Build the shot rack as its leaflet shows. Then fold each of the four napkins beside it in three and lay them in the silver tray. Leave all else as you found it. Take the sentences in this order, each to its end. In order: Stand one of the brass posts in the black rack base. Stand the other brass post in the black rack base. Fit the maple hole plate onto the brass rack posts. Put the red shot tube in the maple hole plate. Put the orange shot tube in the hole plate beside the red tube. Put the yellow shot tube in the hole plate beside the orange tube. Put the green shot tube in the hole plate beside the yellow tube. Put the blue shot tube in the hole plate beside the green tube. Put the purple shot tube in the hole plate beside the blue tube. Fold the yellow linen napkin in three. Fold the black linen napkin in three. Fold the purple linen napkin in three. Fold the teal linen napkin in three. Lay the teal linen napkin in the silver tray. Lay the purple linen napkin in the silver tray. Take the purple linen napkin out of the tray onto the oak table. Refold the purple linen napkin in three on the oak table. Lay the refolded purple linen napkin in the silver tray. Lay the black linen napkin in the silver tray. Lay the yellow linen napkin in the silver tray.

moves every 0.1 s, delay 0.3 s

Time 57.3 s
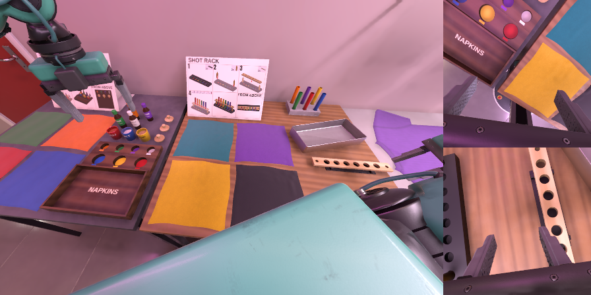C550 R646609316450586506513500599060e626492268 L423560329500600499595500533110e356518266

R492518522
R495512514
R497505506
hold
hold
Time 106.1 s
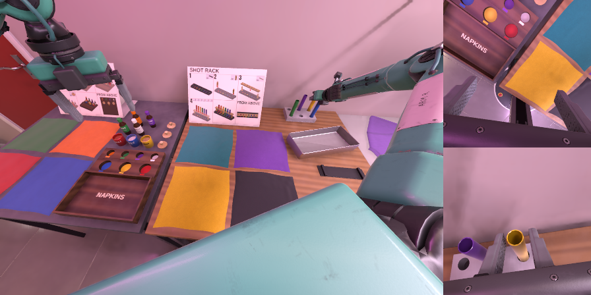C550 R636622444509563577599499489028e616532328 L423560329500600499595500533110e355518265

R500498498500500500496
hold
R499498499501500500496
hold
hold
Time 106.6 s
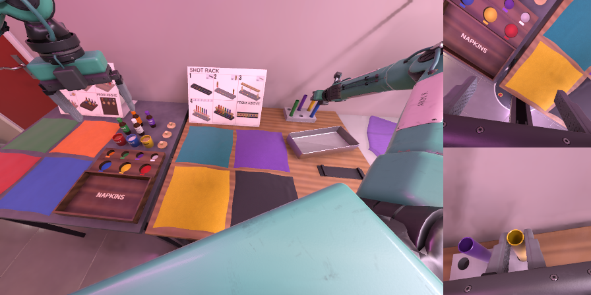C550 R636622444509564577599498489021e615531328 L423560329500600499595500533110e355518265

R499498498500500500496
hold
R499498499
hold
R500497499
R500490498
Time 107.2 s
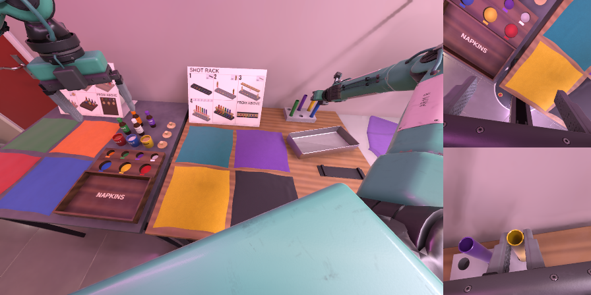C550 R636622444509563577599499489019e616532327 L423560329500600499595500533110e355518265

R500482498
R501471498
R506463497e479470505
R516462493e482472502
R525467487e493479495
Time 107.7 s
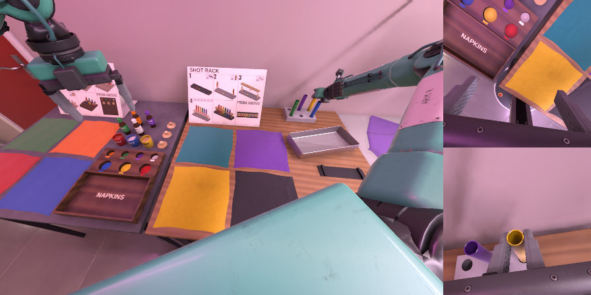C550 R636617444509563577599499489019e615529327 L423560329500600499595500533110e355518265

R521477473e510481480
R510484461
R501489454
R496491453
R492493453500497500500
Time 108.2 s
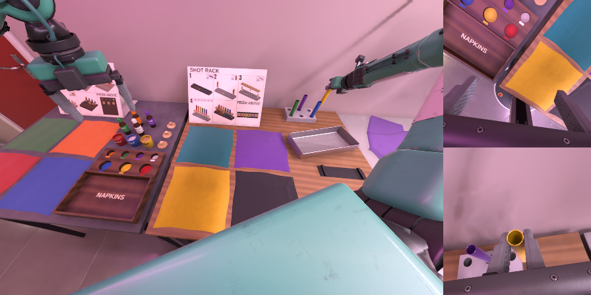C550 R645601435509563577599499489019e613514322 L423560329500600499595500533110e356518265

R490495454499494500500
R488497455499490500500
R485498456500486500500
R484499458500484500500
R484498460499483500500
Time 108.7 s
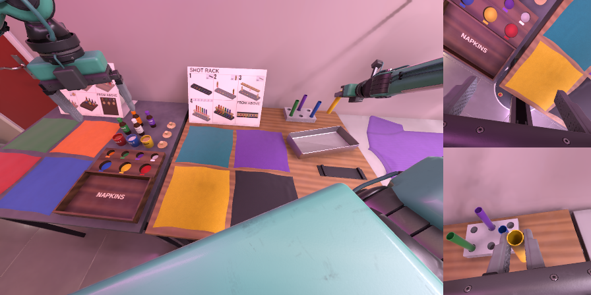C550 R641598411504563577600499495019e628507297 L423560329500600499595500533110e355518266

R483498461499483500500e502491477
R483499461500483500500e502492479
R483499461500483500500e501493480
R484499461500482500500
R485499460499482500500
